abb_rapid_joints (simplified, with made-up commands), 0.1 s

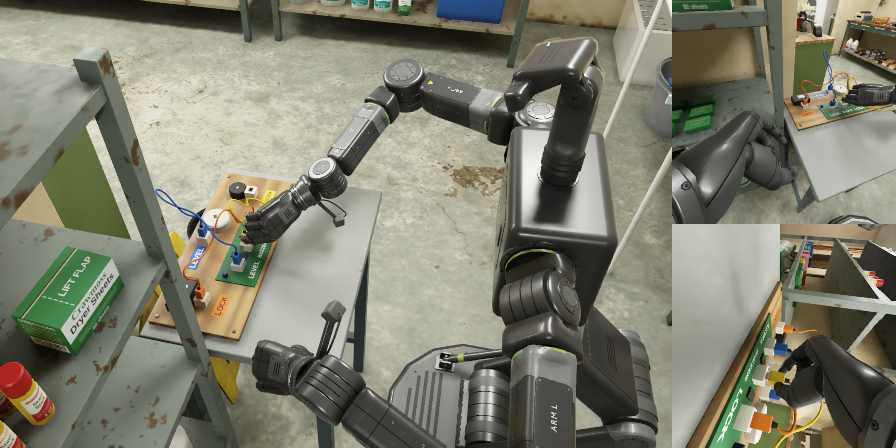R joints 89 31 -103 97 12 -27 17, 611 -2 922, 84 1 -54, 6 99 11, 4, tips 13 33 124, 16 59 125, 6 45 63, -10 43 56, -22 41 51. L joints 136 94 -121 116 106 -54 32, 414 330 1036, 0 -57 -82, -100 1 0, 23, tips 15 -20 124, 15 -73 126, 6 -43 74, -10 -40 66, -21 -39 59. Torso joints 261. Base. Camera 219 808 1910, 15 -66 -74, -98 -22 -1
T_ROB_R: MoveAbsJ [88.8,30.5,-103.2,96.8,11.6,-26.6,17.3], v10, fine, tool0;
T_ROB_R: g_MoveTo 3.7;
T_ROB_R: Set_thumb [13.3,33.3,123.6];
T_ROB_R: Set_index [15.7,58.7,125.3];
T_ROB_R: Set_middle [6.4,45.2,62.9];
T_ROB_R: Set_ring [-9.9,43.2,56.3];
T_ROB_R: Set_little [-21.9,41.3,51.0];
T_ROB_L: MoveAbsJ [136.2,94.2,-120.7,116.3,106.0,-54.1,31.8], v10, fine, tool0;
T_ROB_L: g_MoveTo 23.1;
T_ROB_L: Set_thumb [14.8,-20.2,124.4];
T_ROB_L: Set_index [14.7,-73.4,125.6];
T_ROB_L: Set_middle [6.4,-43.1,74.5];
T_ROB_L: Set_ring [-10.0,-40.1,66.0];
T_ROB_L: Set_little [-21.5,-39.0,59.4];
Set_torso [261.1];
Set_base [0.0,0.0,0.0];

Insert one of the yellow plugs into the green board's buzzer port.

T_ROB_R: MoveAbsJ [90.2,30.1,-105.6,95.7,13.0,-24.2,15.4], v100, fine, tool0;
T_ROB_R: g_MoveTo 0.0;
T_ROB_R: Set_thumb [20.8,60.4,112.5];
T_ROB_R: Set_index [21.5,30.7,112.1];
T_ROB_R: Set_middle [6.3,45.2,63.4];
T_ROB_R: Set_ring [-10.0,43.3,56.1];
T_ROB_R: Set_little [-21.6,41.3,50.9];
T_ROB_L: MoveAbsJ [136.2,94.1,-120.8,116.2,106.1,-54.1,31.7], v10, fine, tool0;
T_ROB_L: g_MoveTo 22.8;
T_ROB_L: Set_thumb [14.9,-20.0,124.5];
T_ROB_L: Set_index [14.7,-73.2,125.5];
T_ROB_L: Set_middle [6.4,-43.2,74.6];
T_ROB_L: Set_ring [-10.1,-40.1,66.2];
T_ROB_L: Set_little [-21.2,-39.0,59.4];
